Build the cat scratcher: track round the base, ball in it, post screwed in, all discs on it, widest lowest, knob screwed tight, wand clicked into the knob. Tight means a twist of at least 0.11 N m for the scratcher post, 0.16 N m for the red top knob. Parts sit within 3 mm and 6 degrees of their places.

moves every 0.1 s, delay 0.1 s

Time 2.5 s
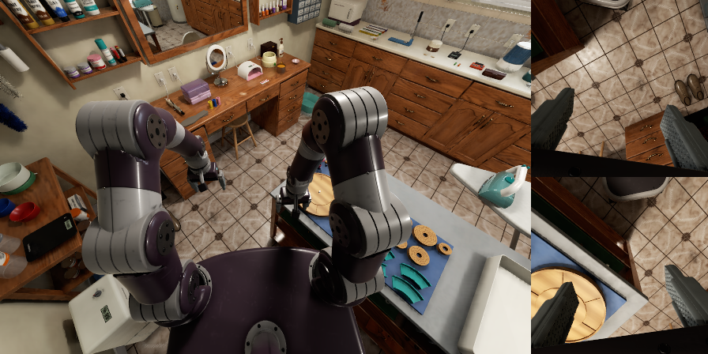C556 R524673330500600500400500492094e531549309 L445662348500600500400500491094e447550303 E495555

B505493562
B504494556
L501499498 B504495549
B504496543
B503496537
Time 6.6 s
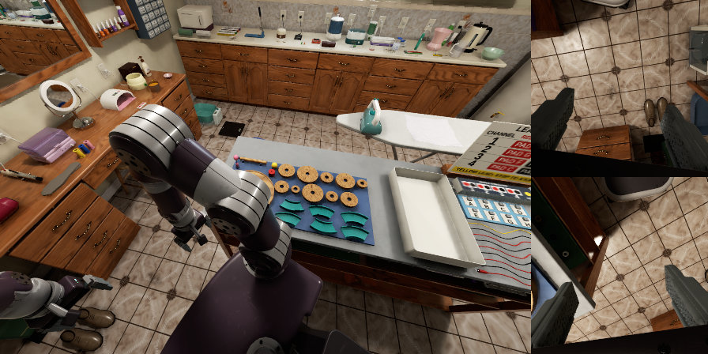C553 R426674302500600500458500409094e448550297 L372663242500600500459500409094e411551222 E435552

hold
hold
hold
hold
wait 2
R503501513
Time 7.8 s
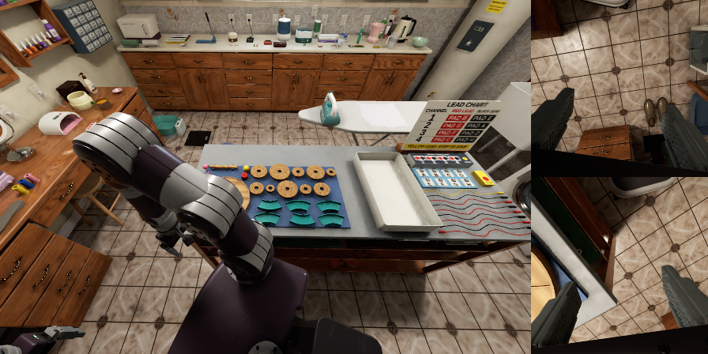C553 R426677319500600499450499413088e446553309 L371663233500600500465500406094e412551216 E431552

R528508558501523500500
R534508556501525499497
R539509553502526499500
R543508550502527499497
R548507544501528499500
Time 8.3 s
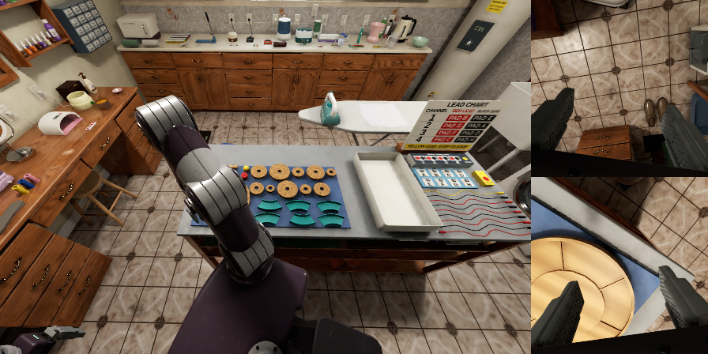C553 R442682346499600499420499441079e458559331 L371663233500600500465500406094e412551216 E431552

R553507539501529499497
R556508535501530499500
R558508532501531499497
R560507525501531499500
R563507518501531499497
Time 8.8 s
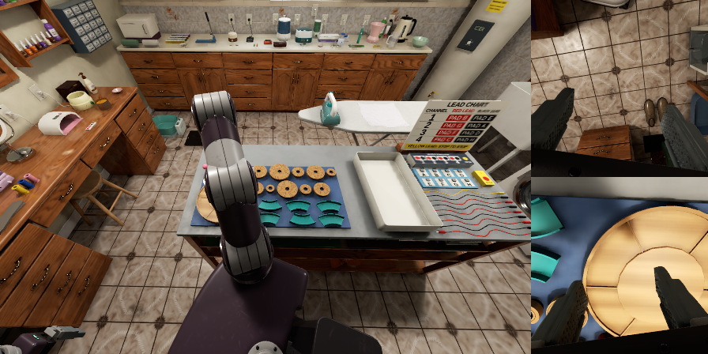C553 R470686366499600499400499491073e479564344 L371663233500600500465500406094e412551216 E431552

R565507513501532498500
R565507510501532498497
R565507504501531499500
R566506498500531499497
R566506491500531499500
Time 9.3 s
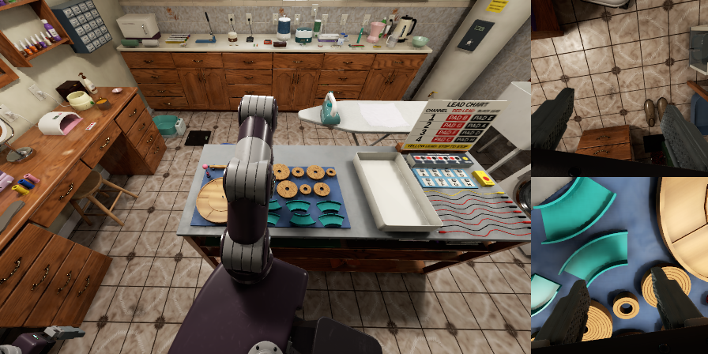C553 R504691372498600500412499547064e503568346 L371663233500600500465500407094e412551215 E431552

R565506487500531498500
R564507484500530498500
R564507481500528499500
R561506473500527499500
R557506467500527498500
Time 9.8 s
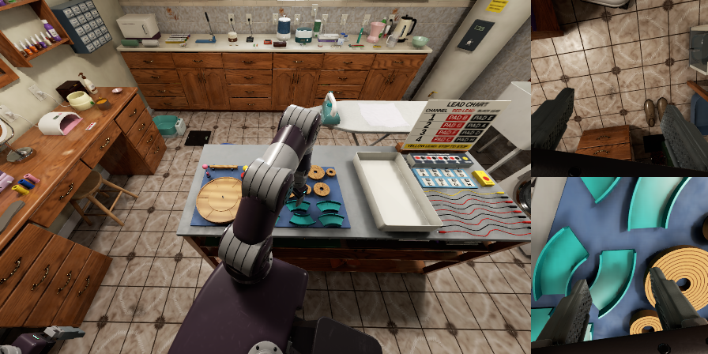C553 R542695363498600500454499589064e526573339 L371663233500600500465500406094e411551215 E431552

R555506463500525498500
R553506464499523499500
R551506472499521499500
R547507482500517499500
R539507493500513499500
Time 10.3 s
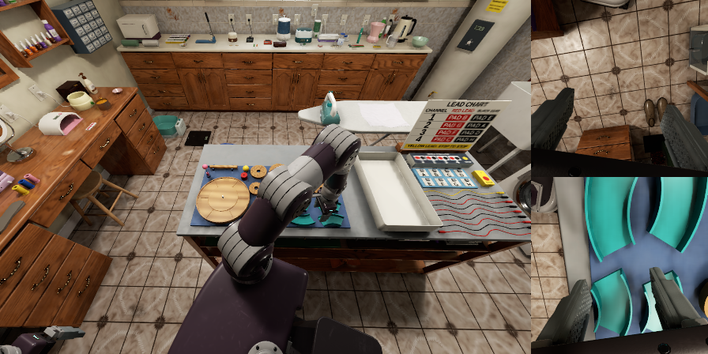C553 R567698348499600500490500599064e544580328 L371663233500600500465500406094e411551216 E431552

R530506501499510499500
R517503503
hold
R500499500
hold
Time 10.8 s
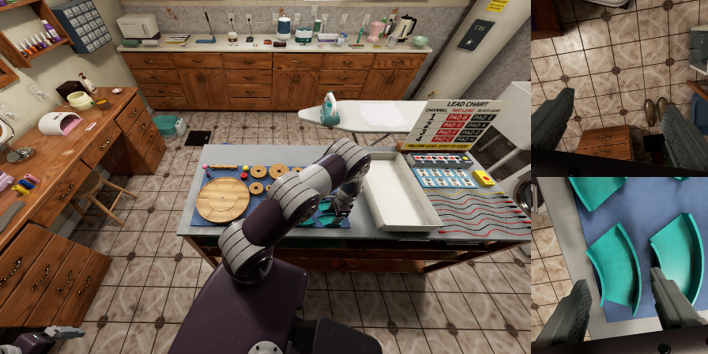C553 R578701348499600500501500600064e547584327 L371663233500600500465500406094e411551216 E431552

hold
hold
R499499499
hold
R499498499
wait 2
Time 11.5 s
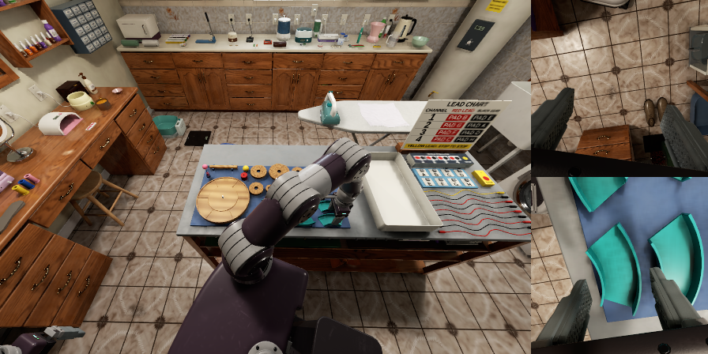C553 R578701348500600500501500600064e547584327 L371663233500600500465500406094e411551216 E431552

hold
R500501499
R500503499
R500504500501501500500
R500504500
R500505499
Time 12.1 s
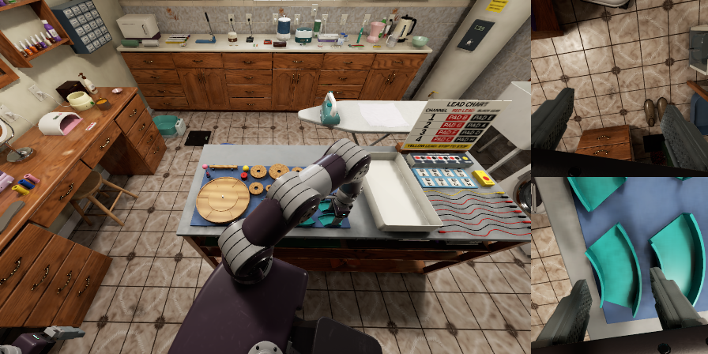C553 R578702348500600500502500600064e548586327 L371663233500600500465500406094e411551216 E431552

R501505499
R501505499
R500504499500500499496
R499505499
R499505500500500500496
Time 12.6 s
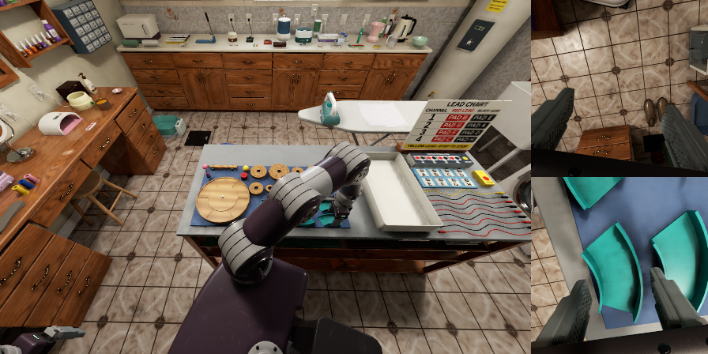C553 R578705348500600500502500600060e549588327 L371663233500600500465500406094e411551216 E431552

R500505500
R500504500
R499504499
R499505499
R499504499
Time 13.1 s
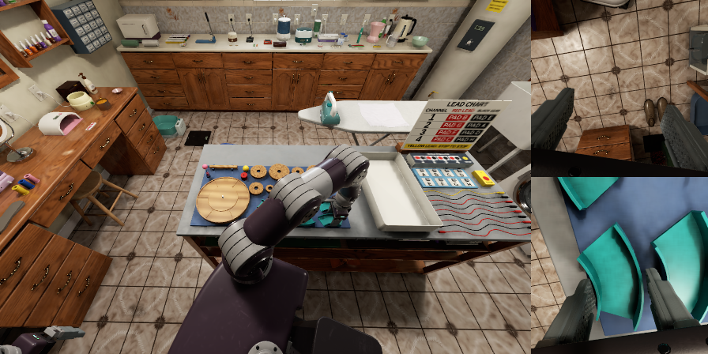C553 R578709348500600500502500600056e549591328 L371663233500600500465500406094e411551216 E431552

hold
hold
R500499499500500500496
hold
R500499500500500500496
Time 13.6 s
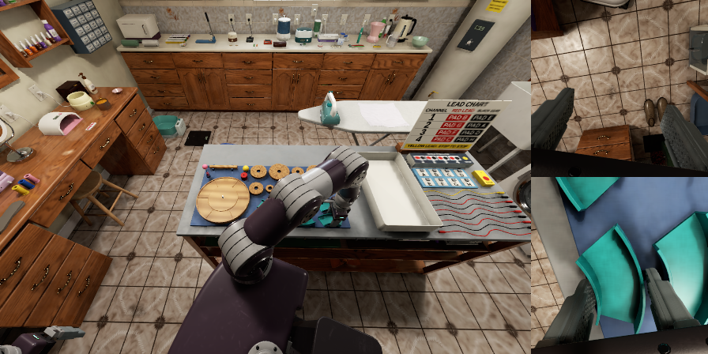C553 R578710348500600500502500600052e549592328 L371663233500600500465500406094e411551216 E431552

R499499500500500500496
R499499499
R499499499500500500496
hold
R500499499500500500496
hold
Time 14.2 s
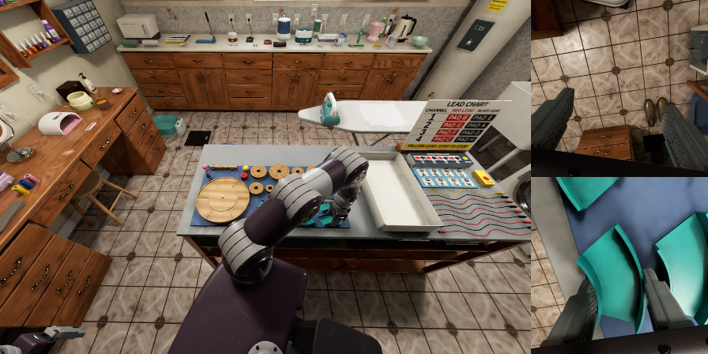C553 R578710348500600500502500600051e549592328 L371663233500600500465500406094e411551216 E431552

R500499499500500499505
hold
R499499500
R499498500
R499486499
R498472499
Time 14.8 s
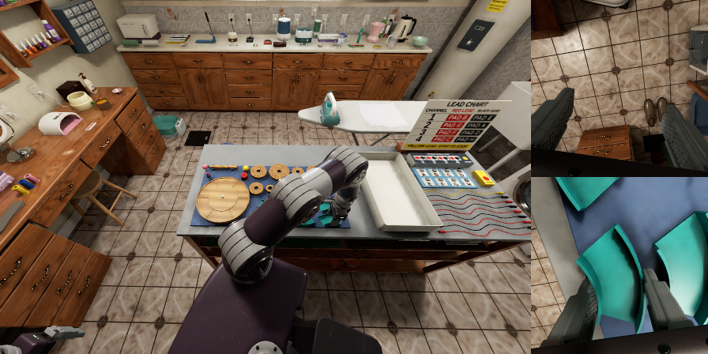C553 R578709348500600500502500600051e549589328 L371663233500600500465500406094e411551216 E431552

R487464500500495501500
R472464502500489501500
R454476505500484500500
R440491506500480501500
R433499507500477501500
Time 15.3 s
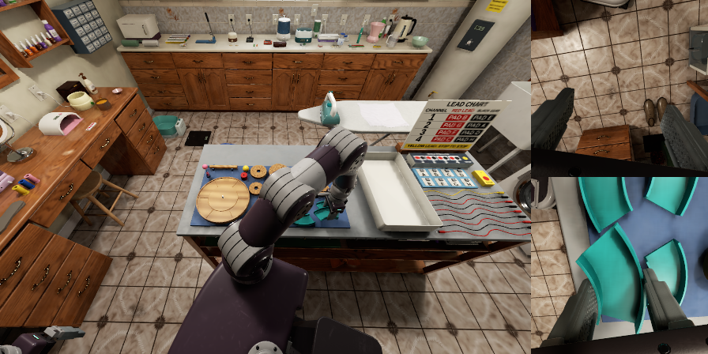C553 R564694350501600500484500599051e537574330 L371663233500600500465500406094e411551216 E431552

R432500507500475501500
R432500506500473501500e465490522 Le501500500
R432500506500472501500
R432500507500471501500
R432500506500471501500
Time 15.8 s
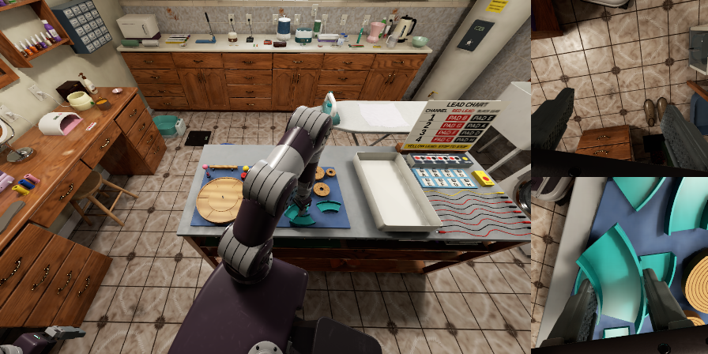C553 R528695354501600500440500580051e517569341 L371663233500600500465500406094e411552216 E431552

R432500506500470501500
R433500507500470501500
R433500507500470500500
R433500507500469500500
R433500507500470500500
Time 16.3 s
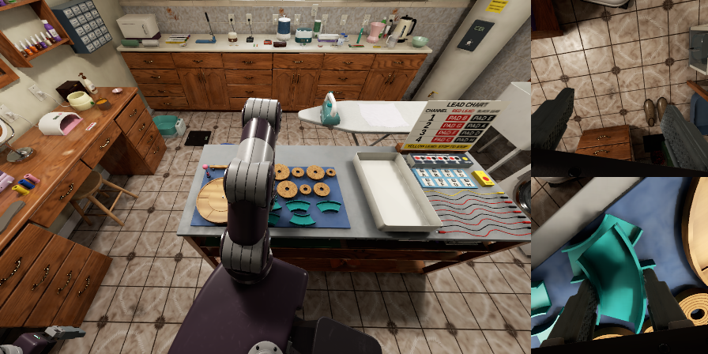C553 R492695358500600500407500536051e488569346 L371663233500600500465500406094e412552216 E431552

R433500506500471500500
R432501506500472501500
R432501506500473501500
R433501506500474501500
R434500507500476501500
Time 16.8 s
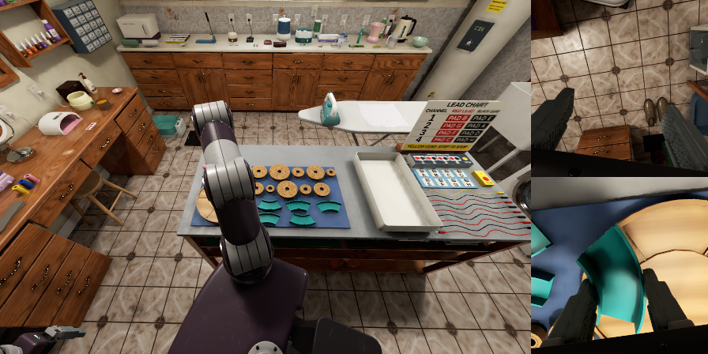C553 R456696363502600500401502485051e461572344 L371663233500600500465500406094e412552216 E431552

R438501506500479502500
R445503505500483502500
R455504504500488501500
R465504504500492501500
R480502502
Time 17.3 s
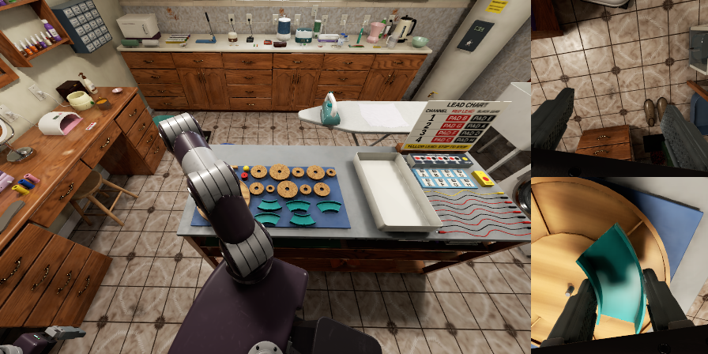C553 R428697366501600500411501455051e446578340 L372663233500600500465500406094e412552216 E431552

R493500500501498501500
hold
hold
hold
hold
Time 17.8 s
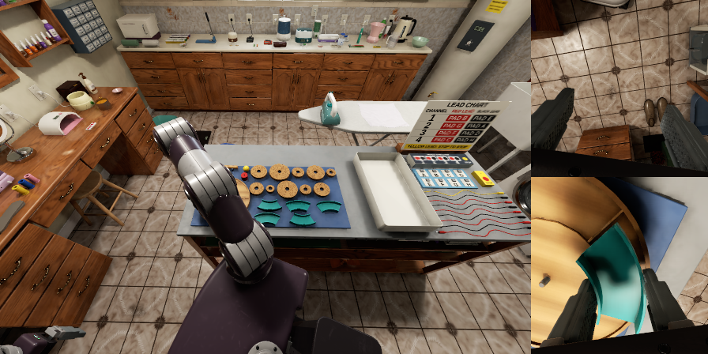C553 R424698366500600501412501452051e445579340 L372663233500600500465500406094e412552216 E431552

hold
R501499499
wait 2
R501499499
hold
R500501497
R498506494500501500500
R497510494
R499512496
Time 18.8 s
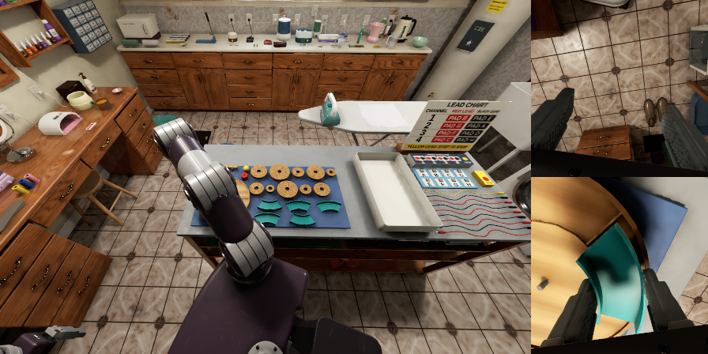C553 R423700365500600501412501453051e444581340 L371663233500600500465500406094e412552216 E431552

R500511498
R501509499
R501506499
R501503499
hold
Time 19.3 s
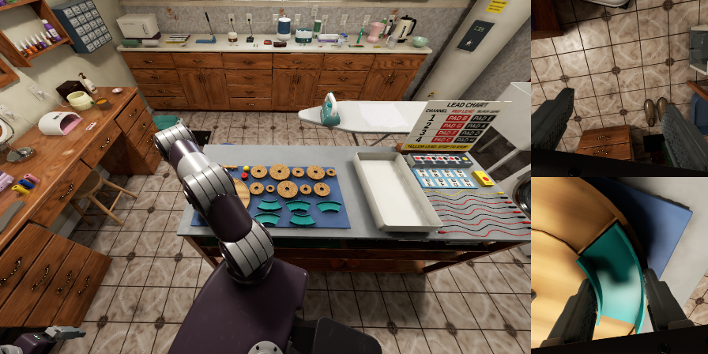C553 R423705365500600501412501453051e443584341 L371663233500600500465500406094e412552216 E431552

hold
R502499500497500500500
R503497502496500499500
R502497502497500499500
hold
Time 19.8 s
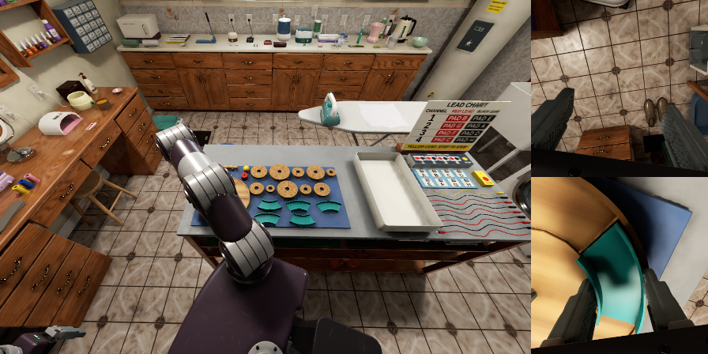C553 R424704366501600498412500453051e444585342 L372663233500600500465500406094e412552216 E431552

R501501499
R501504498
R501505498
R501506498
hold
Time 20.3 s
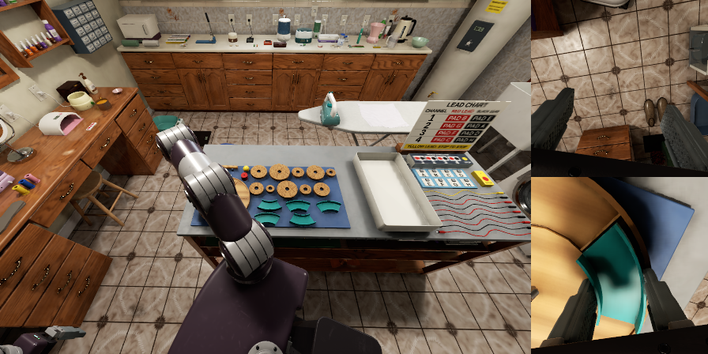C553 R423705366502600498412501453051e443585342 L371663233500600500465500406094e412552216 E431552

hold
R500501496
R499496495500500500500 L501499500
R500495496
hold
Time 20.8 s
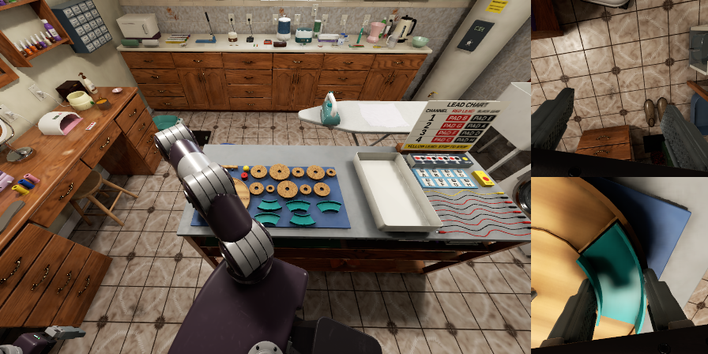C553 R423704364502600498412501453051e443584341 L372663233500600500465500406094e413552215 E431552

R501500498
R501503499
R500504499
R500503499
R500501499
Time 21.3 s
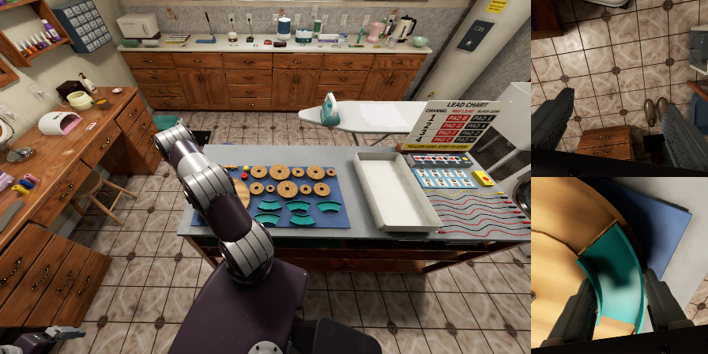C553 R423705364502600498412501453051e443585341 L372663233500600500465500406094e412552215 E431552

hold
hold
R501500499501500500513
hold
hold
hold
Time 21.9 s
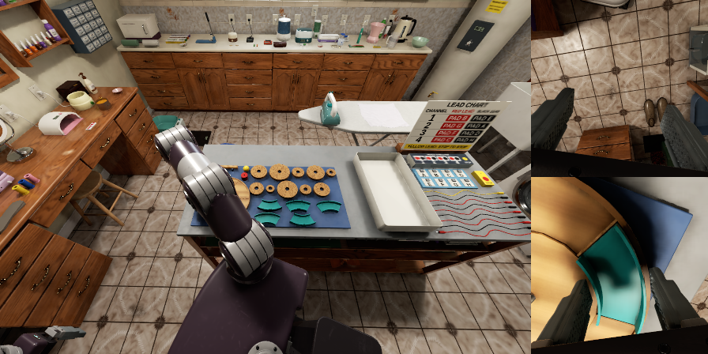C553 R423706364502600498412501453064e442585341 L372663233500600500465500406094e412552216 E431552

hold
hold
R500499500e504504496 Le498501500
Re507507493 Le498500500
Re507507492 Le498500500
Re507507492 Le497500501
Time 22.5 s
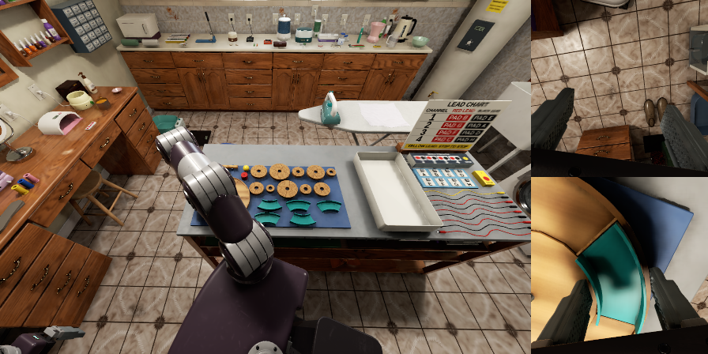C553 R423705365502600499412501453064e445586338 L372662233500600500465500406094e412550216 E431552

R501498499e507506492 Le497500501
R503488498e508494494
R506477498e509482493
R521477496500498500500
R539485493499494500500
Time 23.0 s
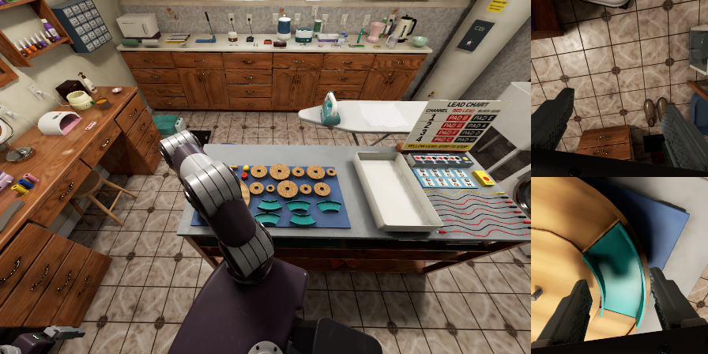C553 R425699364502600499412501453064e450582335 L372663233500600500465500406094e412550216 E431552

R553492491499490500500
R560498491500488500500
R563501490500486500500
R563501489500484500500
R563500489500483499500
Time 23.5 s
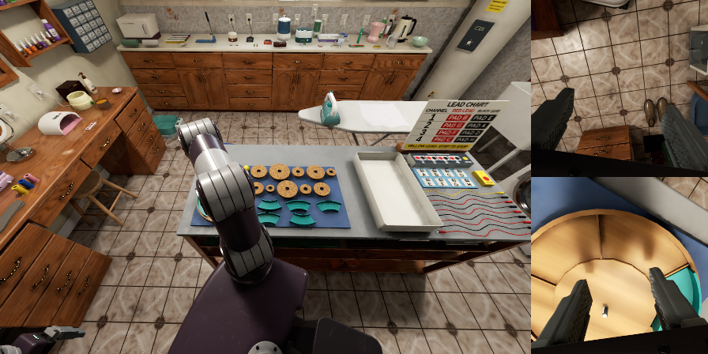C553 R454697360501600499424500435064e468574336 L371663233500600500465500406094e411550216 E431552

R563500489501483499500
R563500490501483500500e542497499
R563500490500482500500
R563501489500482499500
R563501490500482499500
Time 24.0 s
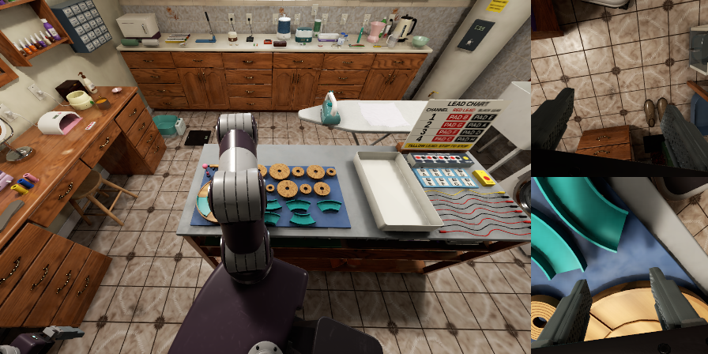C553 R488696355499600500449500414064e491571337 L371662233500600500465500406094e411550216 E431552

R564501490500482499500
R564500490500483499500
R563500490500484499500
R562501491500485499500
R557505490500487499500
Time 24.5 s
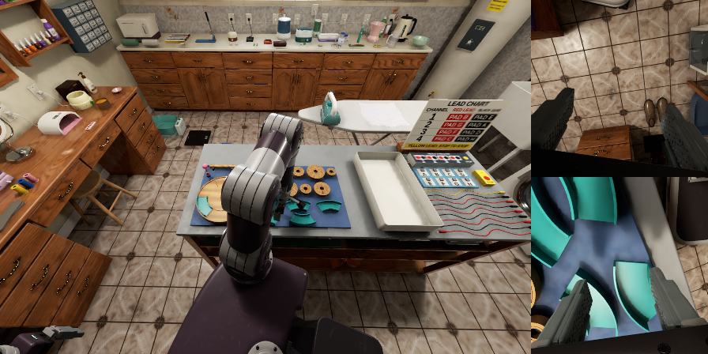C553 R521697350499600500478500402064e516573333 L371662233500600500465500406094e411550216 E431552

R550509491500489499500
R540511493500492498500
R531512495500494498500
R518508497
R506503498500499499500
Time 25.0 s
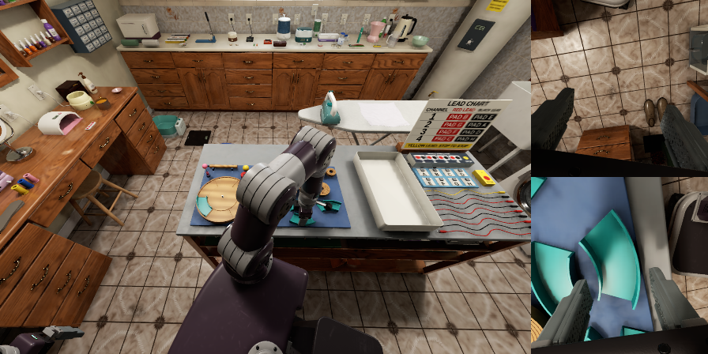C553 R543703347499600500494500400064e528579330 L371662233500600500465500406094e411550216 E431552

hold
R500499499
hold
R500501500
R500504500
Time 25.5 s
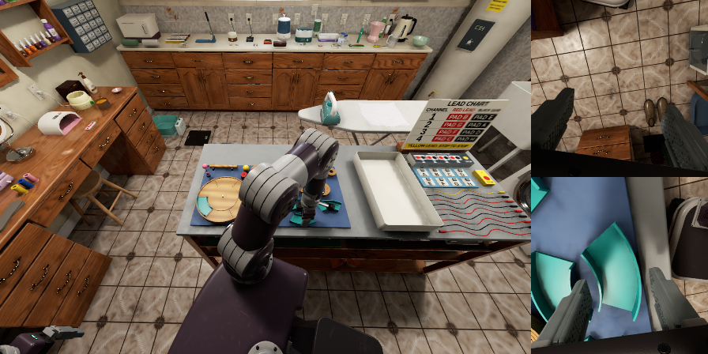C553 R544703347500600500494500400064e529580330 L371662233500600500465500406094e411550216 E431552

R500505500500499500500
R500505500500499500496
R500505500
R500505499500500500497
R500504499
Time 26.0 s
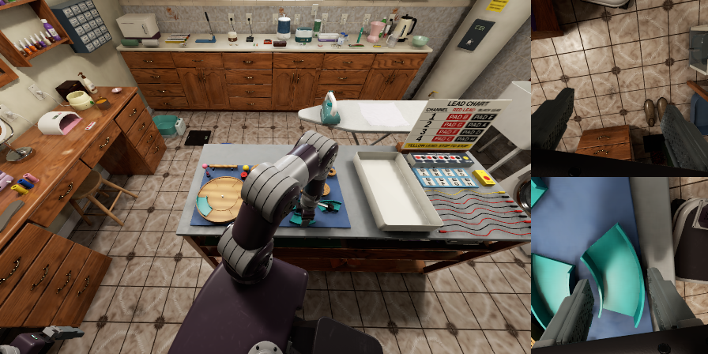C553 R544706347500600500495500400057e529583331 L371662233500600500465500406094e411550216 E431552

R500504499
R499504499
hold
R500500499
R500499499500500500496
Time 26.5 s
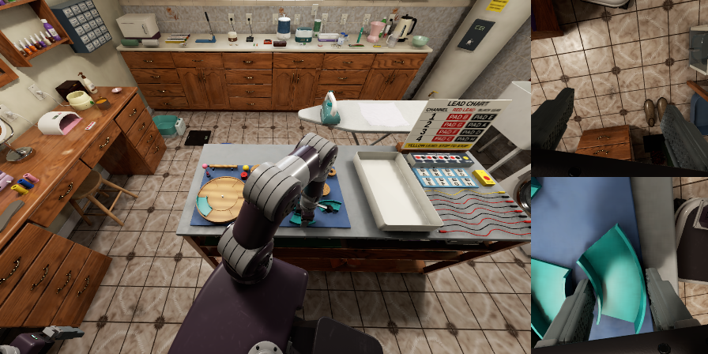C553 R544708347500600500495500400057e530584331 L371662233500600500465500406094e411550216 E431552

hold
R500499499500500500496
R500499499500500499496
R500499499501500499496
hold
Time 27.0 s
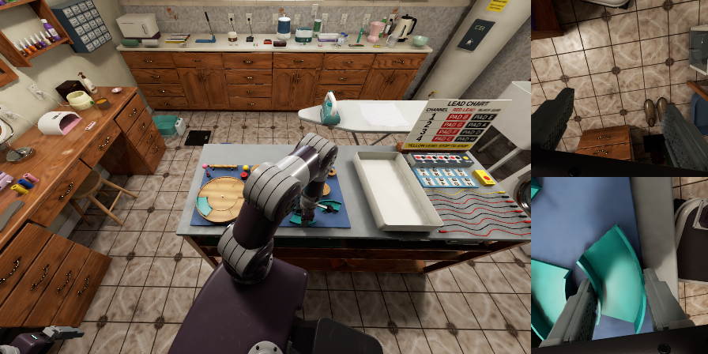C553 R544708347500600500495500400051e530584332 L371662233500600500465500406094e411550216 E431552

R500500499500500500496
R500500499500500500505
R500500499500500500500
hold
hold
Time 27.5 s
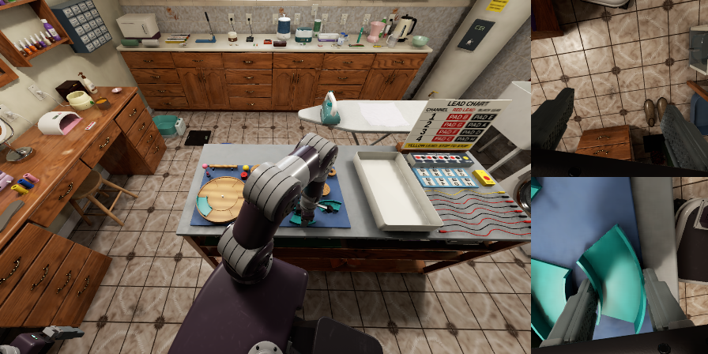C553 R544708347500600500495500400051e530584332 L371662233500600500465500406094e411550216 E431552

R500486499
R498472500500499500500
R488464501500495500500
R475465504500489500500
R458478508500483500500
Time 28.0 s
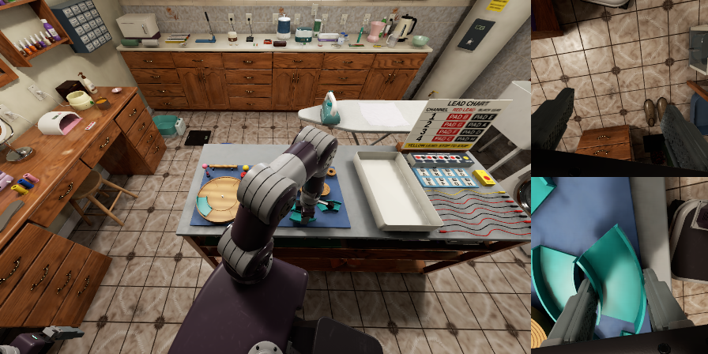C553 R539695348501600500503500400051e523572329 L371662233500600500465500406094e411550216 E431552

R444492511499478501500
R438500512499474501500
R437501513500472501500
R437501512500471502500
R436501512500471502500
